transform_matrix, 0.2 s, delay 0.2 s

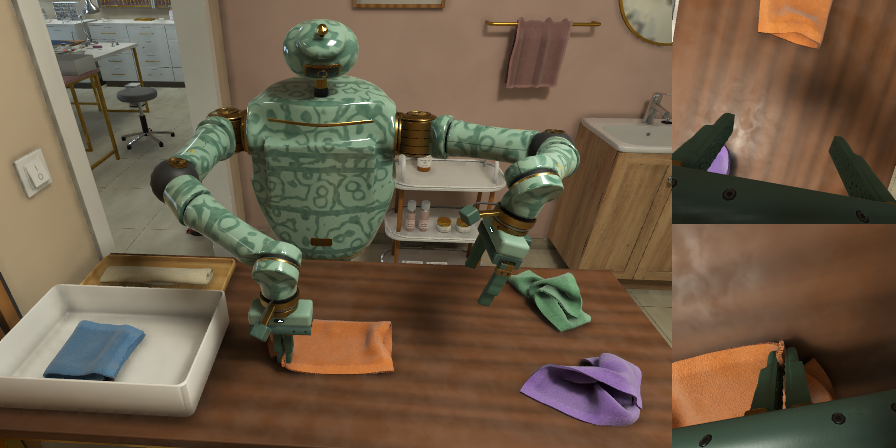R 564 -35 35, 4 1 -100, 1 -100 -1, 5. L 492 326 180, 0 -26 -97, -100 -1 1, 100. Base. Camera 1153 99 686, -86 -5 -51, -6 100 0
right matrix: 0.999 0.006 0.040 0.564 0.005 -1.000 0.006 -0.035 0.040 -0.006 -0.999 0.035; gripper: 0.005
left matrix: 0.010 -1.000 -0.003 0.492 -0.966 -0.009 -0.258 0.326 0.258 0.006 -0.966 0.180; gripper: 0.100
base: 0.000 0.000 0.000

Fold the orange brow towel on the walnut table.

right matrix: 0.991 0.005 0.136 0.528 0.005 -1.000 0.005 -0.030 0.136 -0.005 -0.991 0.073; gripper: 0.003
left matrix: 0.010 -1.000 -0.003 0.492 -0.966 -0.009 -0.258 0.326 0.258 0.005 -0.966 0.180
